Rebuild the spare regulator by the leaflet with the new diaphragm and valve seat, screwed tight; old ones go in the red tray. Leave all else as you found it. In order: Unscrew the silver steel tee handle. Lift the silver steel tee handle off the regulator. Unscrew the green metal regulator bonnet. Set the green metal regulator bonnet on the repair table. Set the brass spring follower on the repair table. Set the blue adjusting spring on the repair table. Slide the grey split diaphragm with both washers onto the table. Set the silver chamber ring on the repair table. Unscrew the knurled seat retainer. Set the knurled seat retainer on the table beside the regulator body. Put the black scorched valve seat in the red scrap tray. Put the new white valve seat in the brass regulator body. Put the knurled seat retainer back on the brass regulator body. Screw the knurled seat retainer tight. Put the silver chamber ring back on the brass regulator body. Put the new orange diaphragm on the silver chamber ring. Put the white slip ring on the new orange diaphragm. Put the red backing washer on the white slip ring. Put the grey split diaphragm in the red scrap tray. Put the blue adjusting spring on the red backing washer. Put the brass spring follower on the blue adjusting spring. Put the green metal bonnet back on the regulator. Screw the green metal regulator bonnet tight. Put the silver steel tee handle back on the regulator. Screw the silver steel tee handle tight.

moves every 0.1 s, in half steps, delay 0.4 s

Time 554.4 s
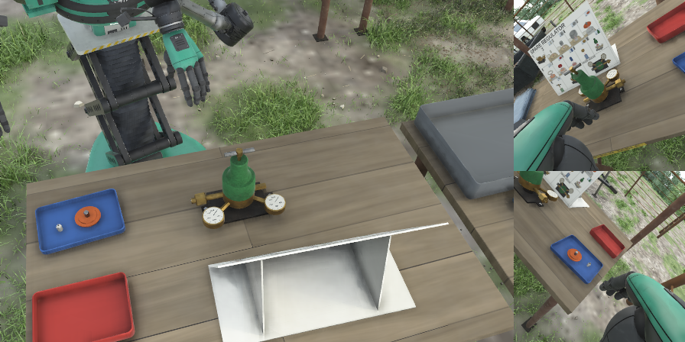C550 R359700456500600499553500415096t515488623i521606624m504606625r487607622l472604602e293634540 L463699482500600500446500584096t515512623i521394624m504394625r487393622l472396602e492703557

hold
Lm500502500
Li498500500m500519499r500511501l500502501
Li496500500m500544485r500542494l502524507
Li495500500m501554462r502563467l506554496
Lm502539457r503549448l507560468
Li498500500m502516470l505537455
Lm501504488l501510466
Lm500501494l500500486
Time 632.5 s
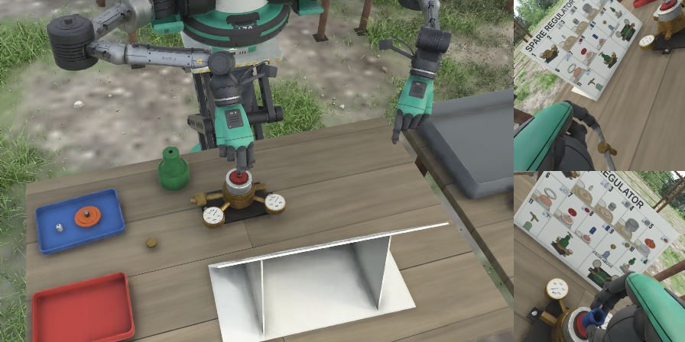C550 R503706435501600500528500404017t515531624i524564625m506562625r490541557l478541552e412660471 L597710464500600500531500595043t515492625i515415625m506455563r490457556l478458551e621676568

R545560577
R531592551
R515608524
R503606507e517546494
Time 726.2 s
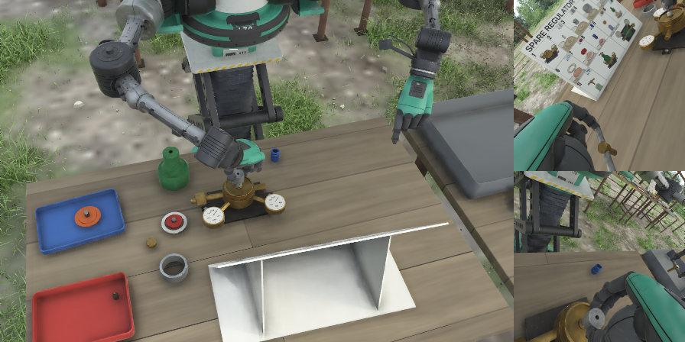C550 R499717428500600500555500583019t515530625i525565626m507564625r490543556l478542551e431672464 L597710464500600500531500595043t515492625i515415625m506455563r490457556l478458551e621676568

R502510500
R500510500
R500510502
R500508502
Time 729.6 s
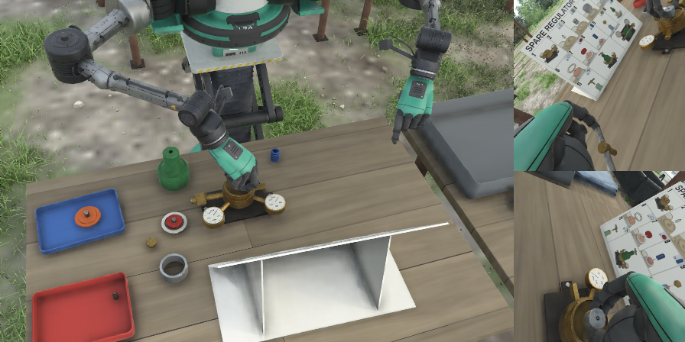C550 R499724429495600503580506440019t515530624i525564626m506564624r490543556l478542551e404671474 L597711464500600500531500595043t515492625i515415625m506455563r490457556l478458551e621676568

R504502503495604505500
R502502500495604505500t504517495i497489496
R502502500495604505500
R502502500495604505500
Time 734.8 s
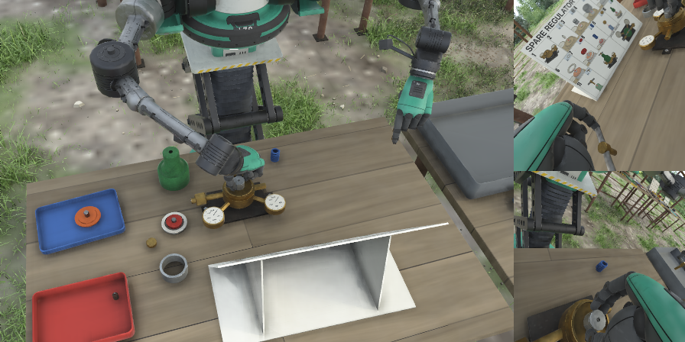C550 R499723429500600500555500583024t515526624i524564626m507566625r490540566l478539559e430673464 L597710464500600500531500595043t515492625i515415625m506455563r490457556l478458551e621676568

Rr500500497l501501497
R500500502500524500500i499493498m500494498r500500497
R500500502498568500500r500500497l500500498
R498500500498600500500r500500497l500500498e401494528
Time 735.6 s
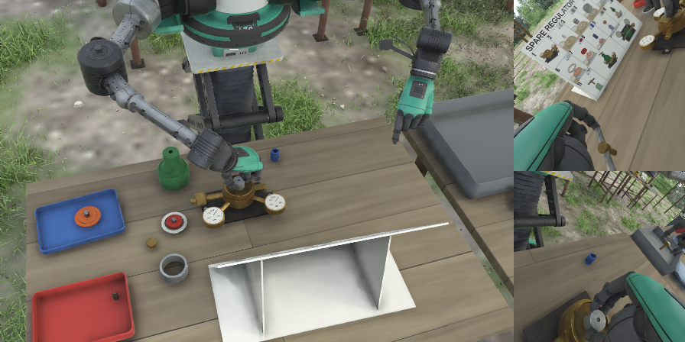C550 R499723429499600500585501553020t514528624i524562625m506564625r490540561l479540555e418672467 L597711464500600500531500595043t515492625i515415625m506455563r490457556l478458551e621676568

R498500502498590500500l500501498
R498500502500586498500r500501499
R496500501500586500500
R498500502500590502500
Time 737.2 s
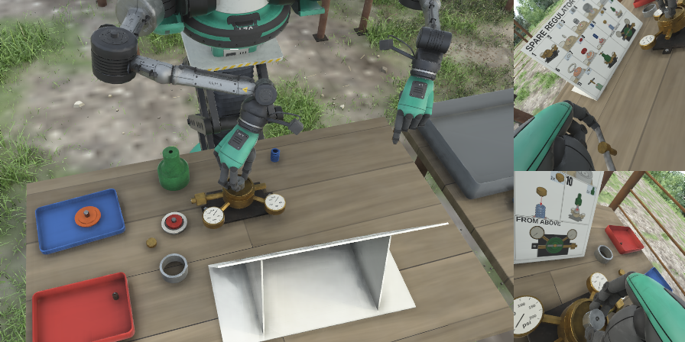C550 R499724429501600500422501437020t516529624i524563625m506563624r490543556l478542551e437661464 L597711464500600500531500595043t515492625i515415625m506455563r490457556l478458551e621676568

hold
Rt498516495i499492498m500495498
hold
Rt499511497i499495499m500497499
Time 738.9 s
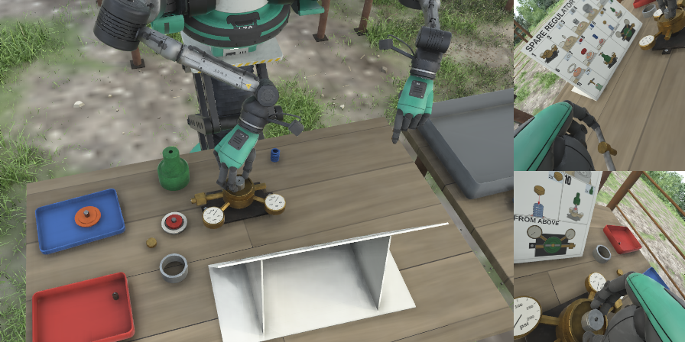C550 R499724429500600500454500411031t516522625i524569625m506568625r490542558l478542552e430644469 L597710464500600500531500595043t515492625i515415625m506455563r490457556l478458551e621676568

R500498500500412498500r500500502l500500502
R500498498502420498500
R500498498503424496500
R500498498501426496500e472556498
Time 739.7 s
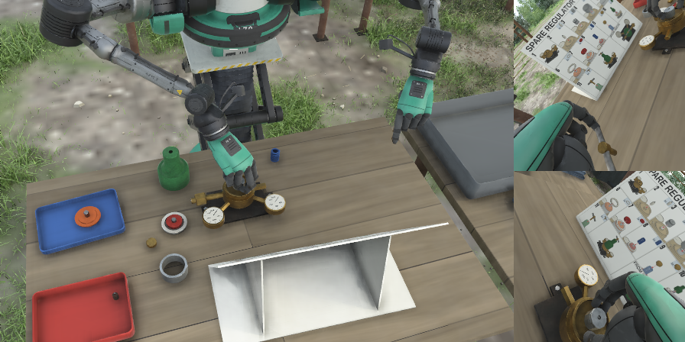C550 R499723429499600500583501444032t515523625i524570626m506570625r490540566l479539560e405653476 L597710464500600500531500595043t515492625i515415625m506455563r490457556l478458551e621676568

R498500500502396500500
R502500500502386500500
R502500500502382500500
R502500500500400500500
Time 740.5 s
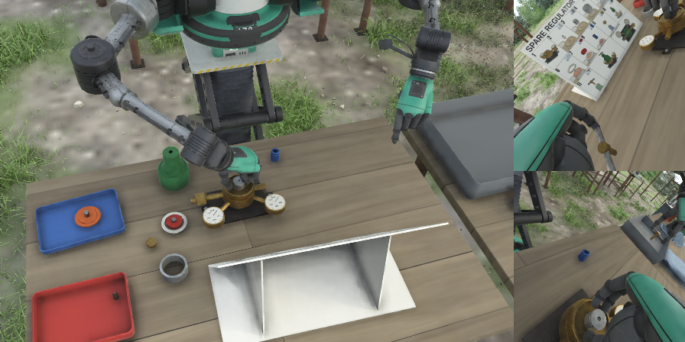C550 R499723429500600500567500574032t515523625i524570626m506570625r490540566l479539560e427674465 L597710464500600500531500595043t515492625i515415625m506455563r490457556l478458551e621676568

hold
R500500500
Rt500502500i500498500m500498500
Rt500506500i500495500m500495500
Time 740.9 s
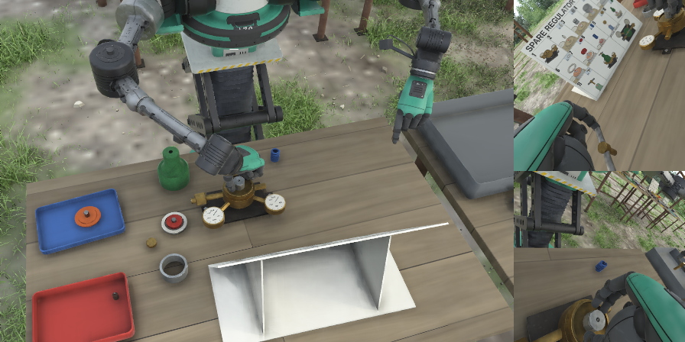C550 R499723429500600500555500584032t515523625i524570626m506570625r490540566l479539560e430673464 L597710464500600500531500595043t515492625i515415625m506455563r490457556l478458551e621676568

Ri500495500
Rt499505500i500494500m500495500
Rt499500500i500494500m500495500
Ri500497500m501500500
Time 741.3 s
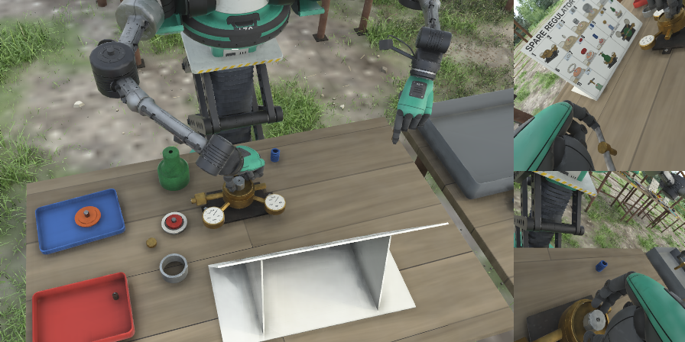C550 R499724429500600500555500583030t516524625i524569626m506569625r490540566l479539560e430673464 L597711464500600500531500595043t515492625i515415625m506455563r490457556l478458551e621676568

Rt501508498i499498499m500498499
Rt501516496i499496498m500495497r500500497l500500497
R498500500500502500500t502521494i499493497m499492496l501500497
R500500500500536500500t502518494i499492497r500500497
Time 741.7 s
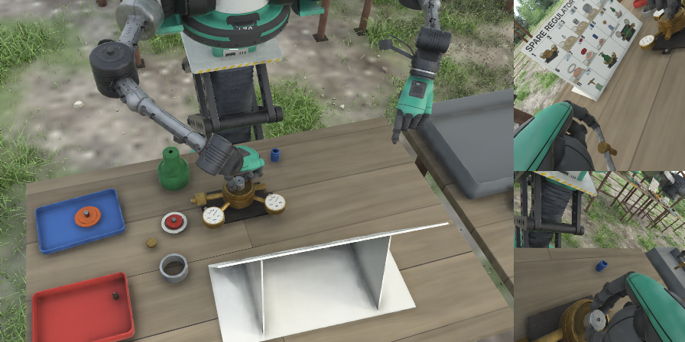C550 R499723429500600500555500583023t515526625i524563626m506565626r490540566l479539560e430673464 L597710464500600500531500595043t515492625i515415625m506455563r490457556l478458551e621676568

R500500500500580500500i498491498m500491497r500500497l501501498
R500498502498604500500l501501498e398490532
R500498502498610500500t501517495r500500497l500500498
R500498500500606498500i499491497r500500497l500500498
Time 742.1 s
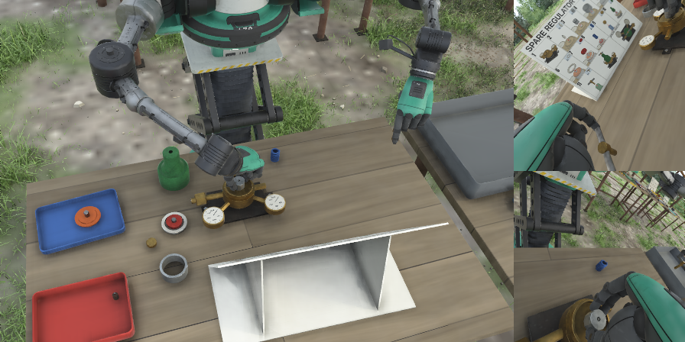C550 R499724429499600500564500577020t515529624i524563625m506565625r490540563l479539557e427673465 L597711464500600500531500595043t515492625i515415625m506455563r490457556l478458551e621676568

R500498500500600498500e437474533
R498498500498594500500r500501498l500501498
R498498500498588500500
R498498500500586500500
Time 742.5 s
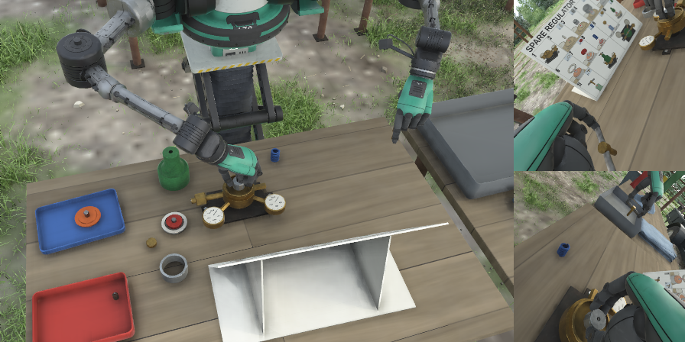C550 R499724429499600500600501510020t515529624i524563626m506565625r490540559l479540554e408671472 L597710464500600500531500595043t515492625i515415625m506455563r490457556l478458551e621676568

R498500502500588500500r500501499l500501499
R500500500498590500500
R498498500498596502500
R498498500500604502500r499501499l500500499
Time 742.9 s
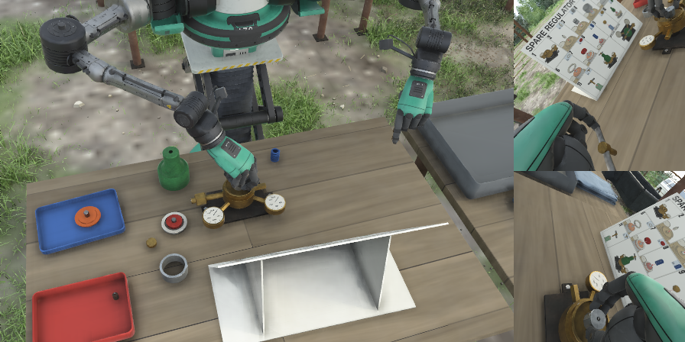C550 R499724429500600501584501446020t515529624i525563625m506565625r490541558l478541552e402665475 L597710464500600500531500595043t515492625i515415625m506455563r490457556l478458551e621676568

R498500500500610502500e578492463
R498498500500612502500
R498498500500612502500e602496466
R498498500500610502500
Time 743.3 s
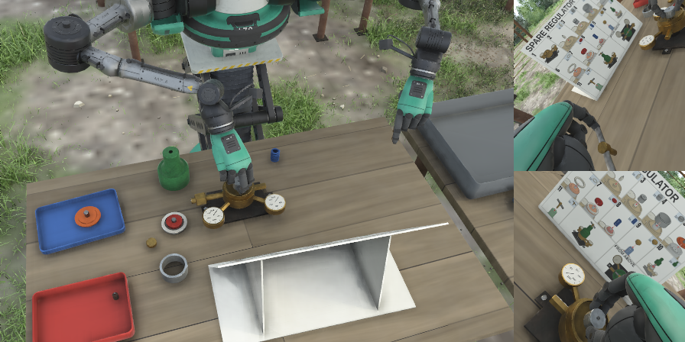C550 R499724429501600500529500404020t515530624i525564625m506565625r490542557l478542551e408664472 L597711464500600500531500595043t515492625i515415625m506455563r490457556l478458551e621676568

R498498500502610502500e600494482
R496500501502610502500e600468492
R496500501499610504500e596450504
R496500501500610502500e589452511
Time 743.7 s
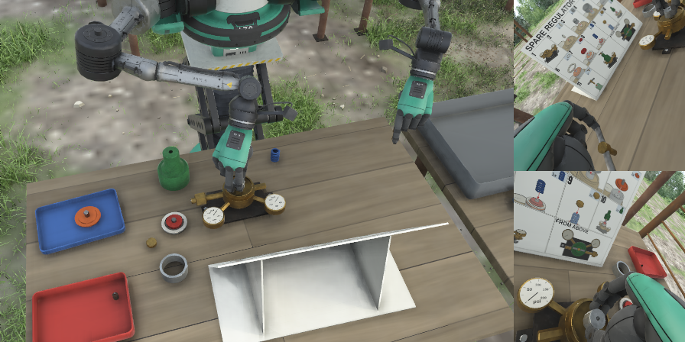C550 R499724429501600500449500414020t516529624i525563625m506564625r490542556l478542551e428664465 L597711464500600500531500595043t515492625i515415625m506455563r490457556l478458551e621676568

R496498501500586500500e563468511
R498498502500542500500
hold
hold
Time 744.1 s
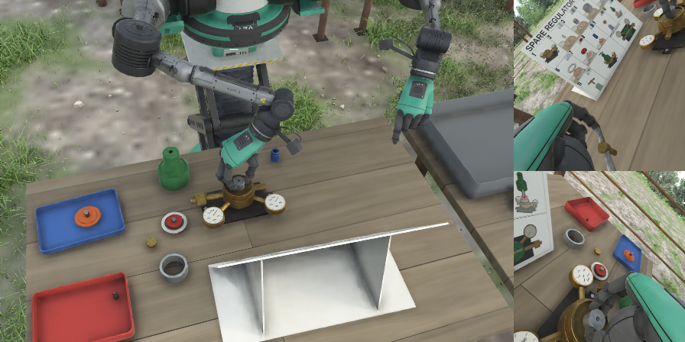C550 R499724429500600500402500479020t517529624i525563625m506564625r490542556l478542551e449655465 L598711464500600500531500595043t515492625i515415625m506455563r490457556l478458551e621676568

hold
R500498502500500500500
hold
hold
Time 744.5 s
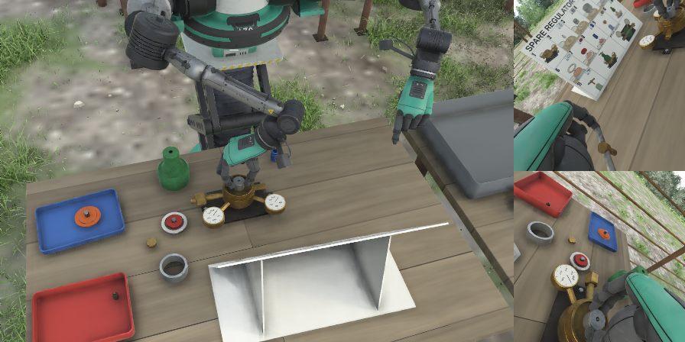C550 R499724429500600500400499498020t516528624i525563625m506564625r490542556l478542551e453654466 L597711464500600500531500595043t515492625i515415625m506455563r490457556l478458551e621676568

hold
R500498502500500500500
hold
hold
hold
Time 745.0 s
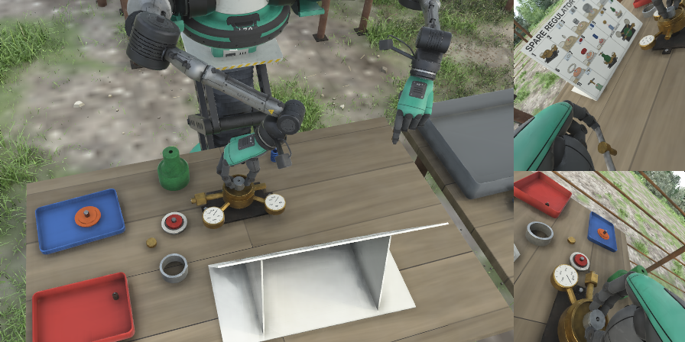C550 R499724429499600499400499499020t516529624i525563625m506564625r490542556l478542551e453654466 L597711464500600500531500595043t515492625i515415625m506455563r490457556l478458551e621676568

R498498502500494500500t500513497i498494498m500494498
R498498502500490498500t500504499i500498499m500498499e496488501
R498498502502484498500t500499500i500501500m500501500e495478505
R498498502502470500500t500499500i500501500m500502500
R498500502500436500500t499499500i500502500m500502500e471468506 Le500500500
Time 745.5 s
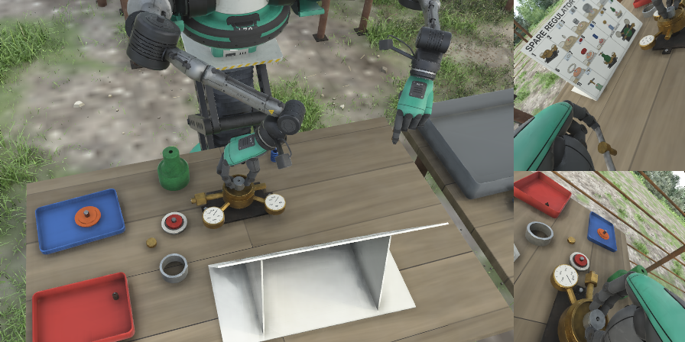C550 R499724429499600499400499499020t516529624i525563625m506564625r490542556l478542551e453654466 L597711464500600500531500595043t515492625i515415625m506455563r490457556l478458551e621676568

R498502500500402500500t499498500i500502500m500503500
R500498500500386500500t499496500i500505500m500505500r500499502l500499501
R500498500500382498500t499496499m500504500r500500504l500499504
R498498502500382498500t499498500i499503500r500499503l500499503
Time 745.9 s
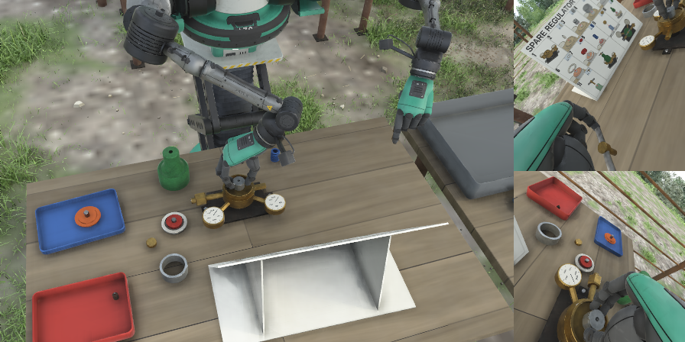C550 R499724429500600500402500479024t517526625i525565625m506566625r490542556l478542551e450649467 L597710464500600500531500595043t515492625i515415625m506455563r490457556l478458551e621676568

R500498502500382498500t499500500r500499506l501499505e394496521
R500498502500382498500l501500503
R500498502500384498500r500499505l500501503e399516530
R498498500500396498500t500501500r500500502l500500502
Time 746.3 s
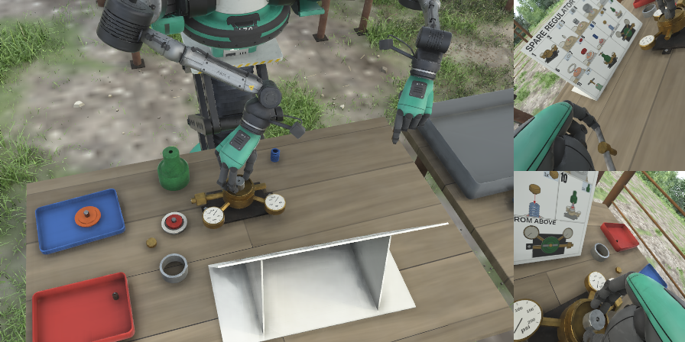C550 R499724429499600501451500413032t516522624i525569625m506570625r490542559l478540553e431645469 L597710464500600500531500595043t515492625i515415625m506455563r490457556l478458551e621676568

R498498498500410498500r500500502
R498500498500418498500e463514515
R500500498500424498500
R501498496501428496500l501499501e480540499
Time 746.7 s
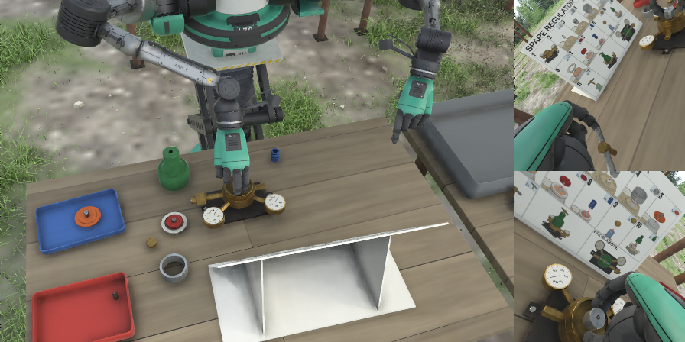C550 R499724429499600500534501406033t515523625i524570625m506571625r490540565l478541557e411647474 L597710464500600500531500595043t515492625i515415625m506455563r490457556l478458551e621676568

R500498498501430496500e481570493 Le500500500
R498500498502424498500e492584487
R498500498502416500500e513586480
R498500498502410498500e534580475
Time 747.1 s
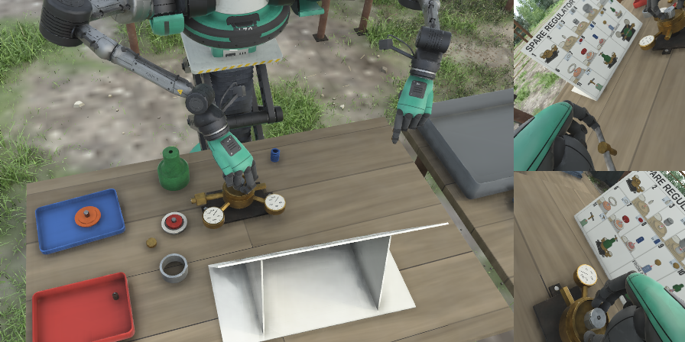C550 R499724429499600500582501442032t515523625i524570625m506571625r490540566l478540559e405652476 L597710464500600500531500595043t515492625i515415625m506455563r490457556l478458551e621676568

R498502498502400498500
R500502500500388500500
R502500500500382500500
R502498500502392500500
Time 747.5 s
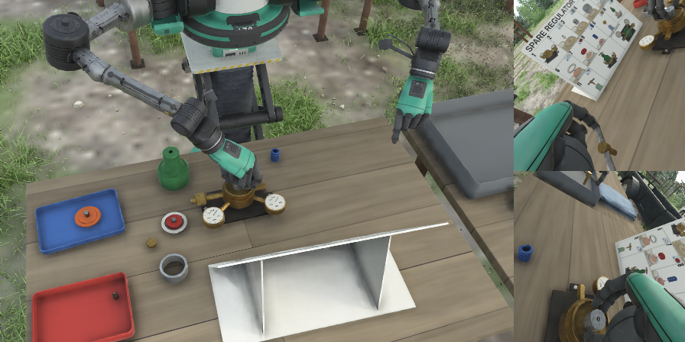C550 R499723429499600500600501497032t515523624i524570625m506571625r490540566l479539559e407669472 L597710464500600500531500595043t515492625i515415625m506455563r490457556l478458551e621676568

R502498500502434500500e571496482
R500500500500476502500
hold
hold
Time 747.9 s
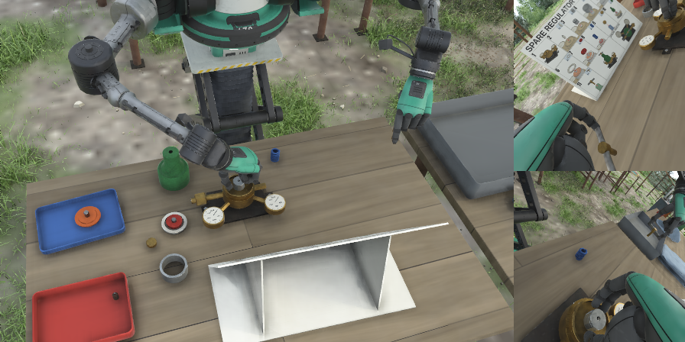C550 R499724429500600500570500571032t515523624i524570625m506571625r490540566l479539559e427675465 L597711464500600500531500595043t515492625i515415625m506455563r490457556l478458551e621676568

hold
hold
hold
hold
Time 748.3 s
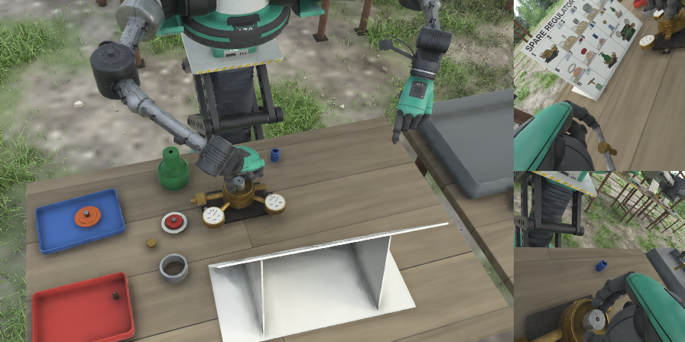C550 R499724429500600500555500584032t515523624i524570625m506571625r490540566l479539559e430674464 L597710464500600500531500595043t515492625i515415625m506455563r490457556l478458551e621676568

Rt500501500m500499500
R500500500t500505500i500495500m500495500
Rt500505500
Rt500505500i500495500m500495500
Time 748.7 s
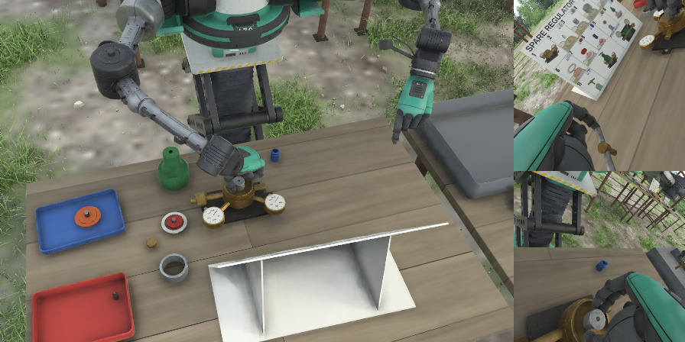C550 R499724429500600500555500584032t515524624i524570625m506570625r490540566l479539559e431674464 L597710464500600500531500595043t515492625i515415625m506455563r490457556l478458551e621676568

Rt499500500i500495500m500495500
Rt500501500i500499500m500499500
Rt500508498i499497499m500497499r500500499l500500499
Rt501516496i499494498m500495497r500500497l500500497
Rt502519494i499492497m499492496l501500497
R500500500500528500500t502517495r500500497l501501497
R500498500500574500500t502517495i499491498m500491497r500500497l501501498
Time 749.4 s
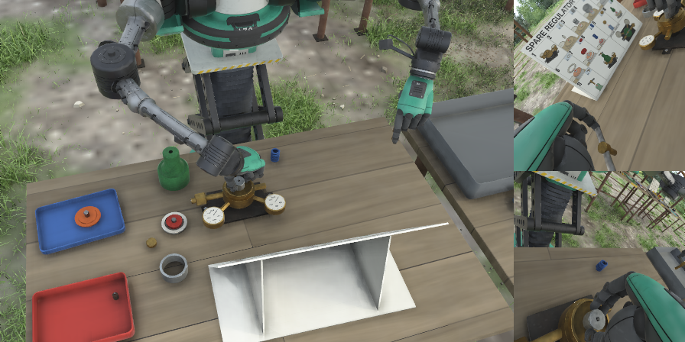C550 R499724429500600500555500584023t515527625i524565626m506565626r490540566l479539559e431674464 L597710464500600500531500595043t515492625i515415625m506455563r490457556l478458551e621676568

R498498502498602500500l500501498e399494530
R498498502498608500500r500500497l500500498
R500498502500606498500
R500498500500602498500i498491497r500501497l500501498e435474533
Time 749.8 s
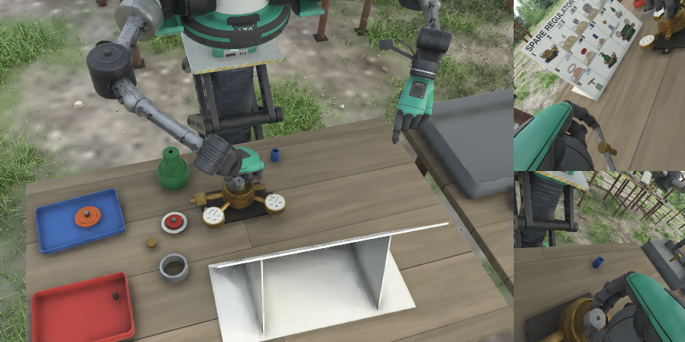C550 R499724428499600500574501567020t516529624i524565625m506564625r490540562l479540555e423674465 L597711464500600500531500595043t515492625i515415625m506455563r490457556l478458551e621676568

R500498500498596500500
R500498502498588500500
R500498502498586498500r500501498l500501498
R500500502500588500500
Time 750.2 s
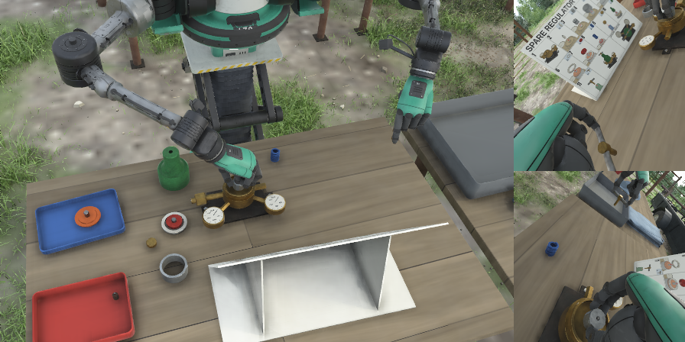C550 R499724429499600501600501495020t515529624i524564626m507564625r490540559l478540553e406670473 L597711464500600500531500595043t515492625i515415625m506455563r490457556l478458551e621676568

R500498500500590500500
R500498500500594500500r500501499
R500500500500602502500
R500500500500608502500
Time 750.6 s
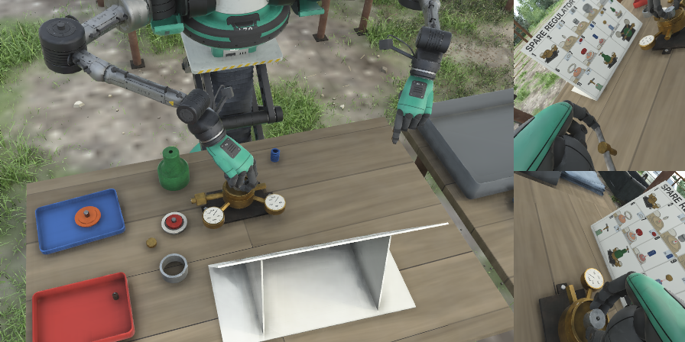C550 R499724429500600500576500435020t515529624i524564625m507565625r490542557l478542551e402666475 L597710464500600500531500595043t515492625i515415625m506455563r490457556l478458551e621676568

R500498500500612502500e593494461
R500498498500612502500
R500498500499612504500e605502471
R500500500501612504500e604484481
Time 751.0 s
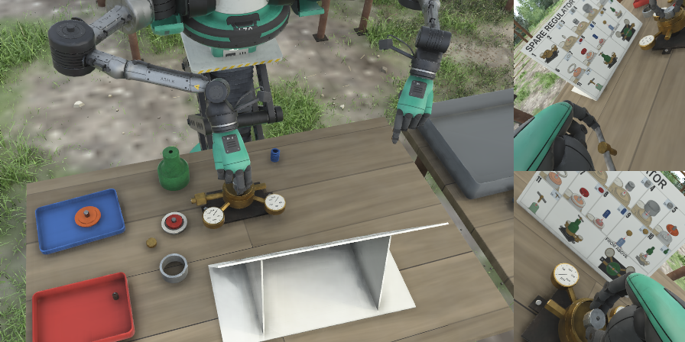C550 R499724429501600500513500401020t515529624i524564625m507564625r490542556l478542550e412665470 L597710464500600500531500595043t515492625i515415625m506455563r490457556l478458551e621676568

R500500500501610504500t503518495r499501500e606460491
R498498502501610504500e599448502
R498500502502612502500e596452510
R498498500502596502500e577464513
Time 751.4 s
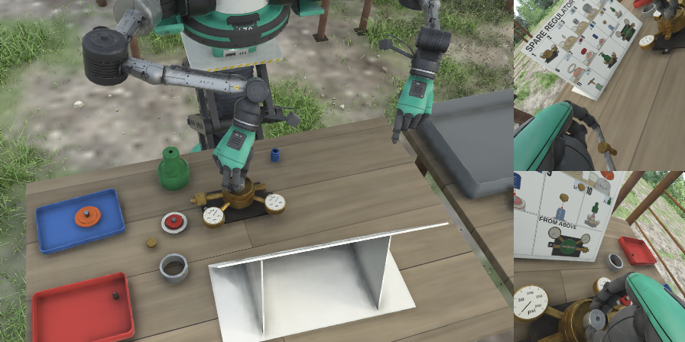C550 R499724429501600500436501423020t515529624i524563625m507564625r490542556l478542550e432664464 L597710464500600500531500595043t515492625i515415625m506455563r490457556l478458551e621676568

R498498500502552502500
R498498500502516500500
hold
hold
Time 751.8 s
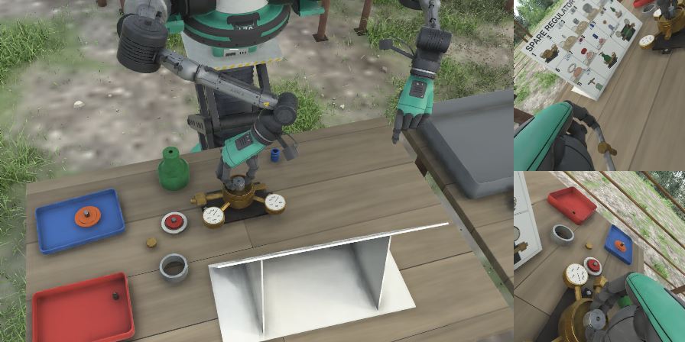C550 R499724429500600499400500490020t515528624i524563625m507564625r489543556l478542550e451654465 L597711464500600500531500595043t515492625i515415625m506455563r490457556l478458551e621676568

R500500500500500500500
hold
hold
hold
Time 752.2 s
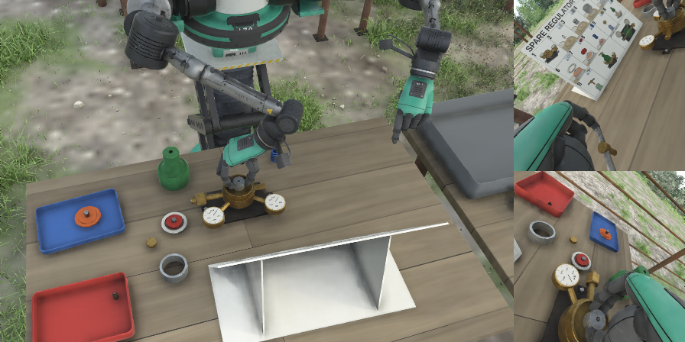C550 R499724429500600499400500497020t515528625i524563625m507564625r489543556l478542550e452654466 L597710464500600500531500595043t515492625i515415625m506455563r490457556l478458551e621676568

R498498500502498500500t503513497i499495499m499495498
R498498500502494502500t501504499i500498499m500498499e501488504
R498498500502486502500t500499500i500501500m500501500e503478507
R498498500502472500500t500499500i500502500m501502500
R498498500502436500500t500499500i500503500m500502500e471474504
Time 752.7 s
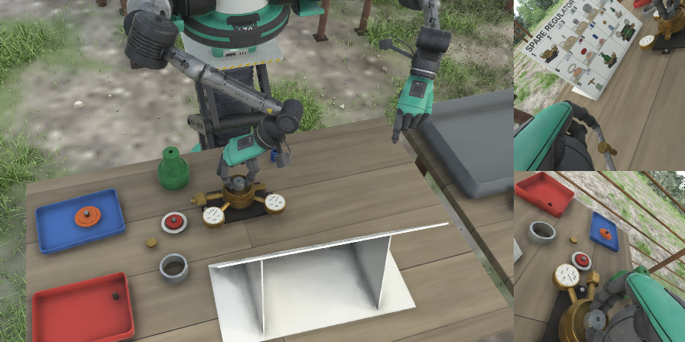C550 R499724429500600499400500496020t515528625i524563625m506564625r489543556l478542550e452654466 L597710464500600500531500595043t515492625i515415625m506455563r490457556l478458551e621676568

R498500502502402500500t500498500i500503500m500503500
R499498504502386500500t500497499i500504500m500505500r500499502l500499501
R499500504502382500500i500504500m500504500r501498503l500499503
R500500502500380500500r501497504l501498506e403484516
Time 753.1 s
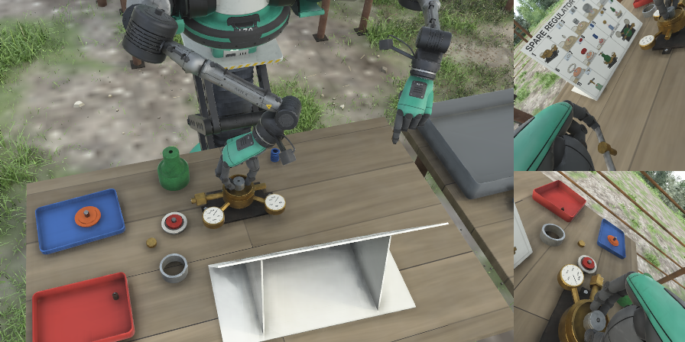C550 R499724428500600499404500471025t515525625i524565625m507566625r489543556l478542550e449649466 L597711464500600500531500595043t515492625i515415625m506455563r490457556l478458551e621676568

R500500502500380500500r500499506l501499504
R500498502502380500500t500501500e395508525
R500498502502384500500r500500504l500500502
R498498502500396498500e421518527
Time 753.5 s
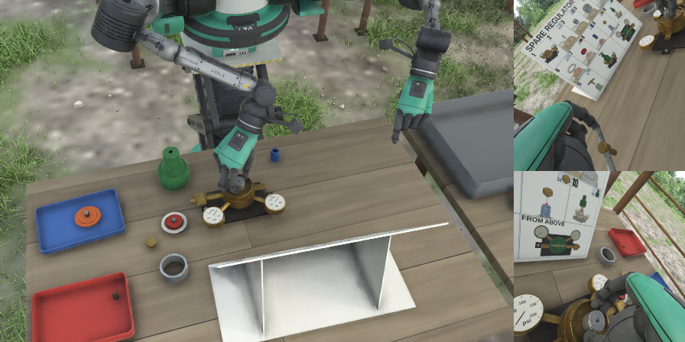C550 R499724428500600500460500408032t515523624i524570625m507570625r490541559l478540554e431645469 L597711464500600500531500595043t515492625i515415625m506455563r490457556l478458551e621676568

R498500500500410498500r500500502l500500502
R500498500500418498500l500500502
R500498498500422498500r500500501
R500498498500426498500e476548499
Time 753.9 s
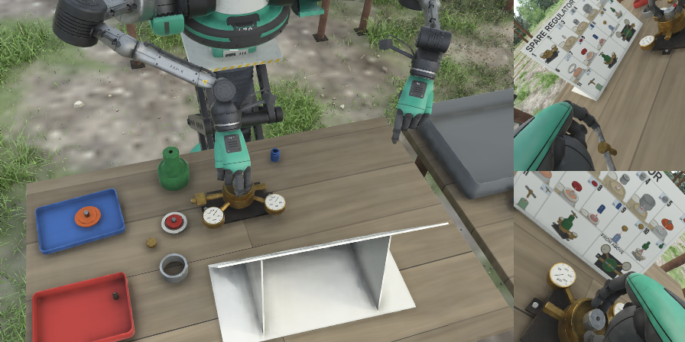C550 R499724429499600501542501409032t515523624i524570625m507570625r490540565l478540557e412647474 L597710464500600500531500595043t515492625i515415625m506455563r490457556l478458551e621676568

R498498498500428498500l501499501e479570495
R498500498502424498500e494584487
R498502498502416498500e513586482
R498500498502410498500e534570477
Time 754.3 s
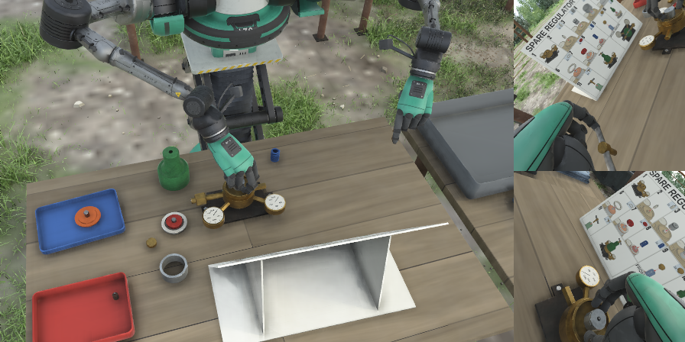C550 R499724429499600500585501447032t515523624i524570625m507570625r490540566l478540559e405653476 L597710464500600500531500595043t515492625i515415625m506455563r490457556l478458551e621676568

R500500500502398500500
R502502500500388500500
R502500500500382498500
R502500500502392500500e607502471
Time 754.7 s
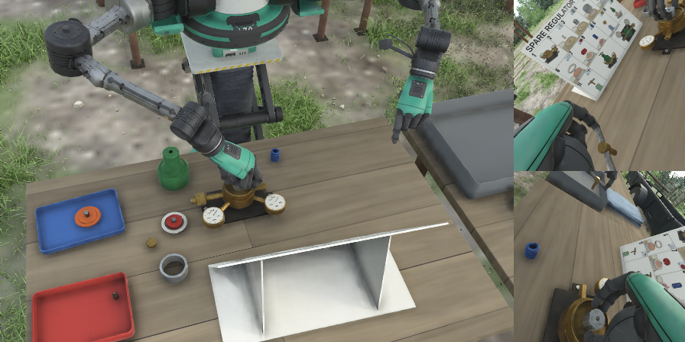C550 R499724428499600500600501506032t515523624i524570625m507570625r490540566l479539560e407670472 L597710464500600500531500595043t515492625i515415625m506455563r490457556l478458551e621676568

R502498500502434502500
R500496500500476502500
hold
hold
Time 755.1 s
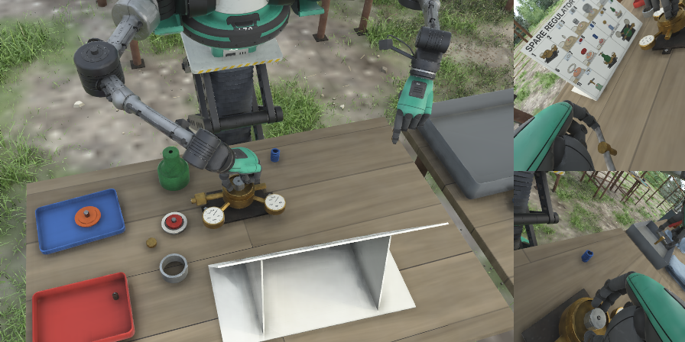C550 R499724429501600500563500577032t515524624i524570625m507570625r490540566l479539560e427674465 L597711464500600500531500595043t515492625i515415625m506455563r490457556l478458551e621676568

R500500500
Rt500499500
Rt500504500i500496500m500495500
hold
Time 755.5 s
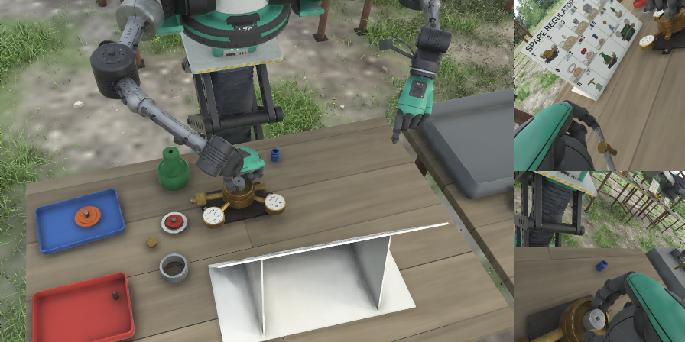C550 R499724429500600500555500584032t515524624i524570625m507570625r490540566l479539560e431674464 L597710464500600500531500595043t515492625i515415625m506455563r490457556l478458551e621676568

Ri500496500m500495500
Rt500503500i500496500m500495500
Rt500503500i500496500m499500500
Rt499500500i499500500m500499499
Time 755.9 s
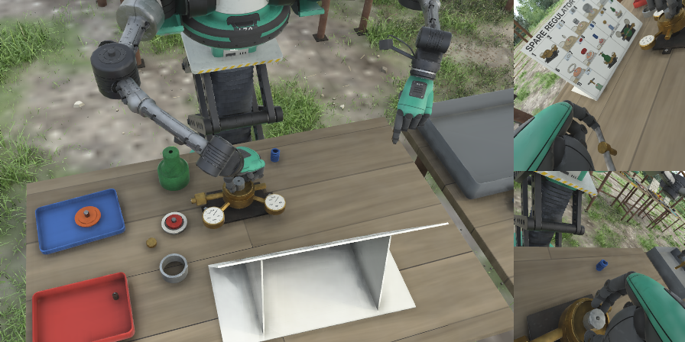C550 R499724429500600500555500584026t515526624i524567625m507567625r490540566l479539560e431674464 L597711464500600500531500595043t515492625i515415625m506455563r490457556l478458551e621676568

Rt501513496i499494498m500493497r500500498l500500498
Rt502525491i498488496m500486494r500500497
Rt502523492m499488495r500500497l501500497
Rt502523492m499487495r500500497
R500498500500526500500r500500497l501501497
R500500500500564500500t502522493r500500497
R500500500498586500500r500500497l500500498e412494524
